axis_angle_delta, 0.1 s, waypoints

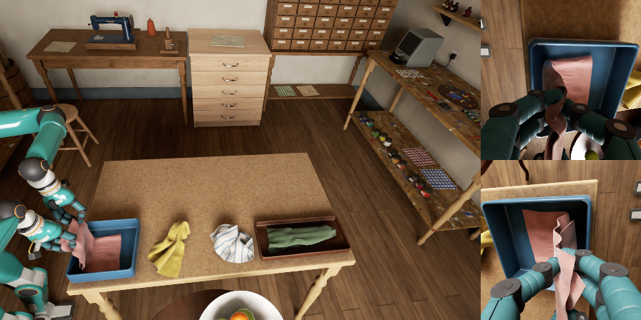R 437 -53 146, 26 14 -95, -96 1 -27, 0, tips 0 -7 147, 12 6 147, -12 4 148. L 439 38 145, 27 -15 -95, 96 1 27, 0, tips 0 5 143, 12 -6 145, -12 -6 145. Base. Camera 857 -579 1000, 14 71 -69, 99 -13 7

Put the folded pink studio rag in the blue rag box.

right position: -0.8 0.0 -1.0; rotation: -0.01 1.00 0.00 1.3; thumb: 0.0 2.5 -1.4; index: 0.0 -1.7 -0.9; middle: 0.0 -1.9 -1.0
left position: -0.8 0.0 -1.0; rotation: 0.00 1.00 0.01 1.2; gripper: 0.0; thumb: 0.0 -1.5 -0.8; index: 0.0 1.3 -0.6; middle: 0.0 1.3 -0.6
base: 0.0 0.0 0.0
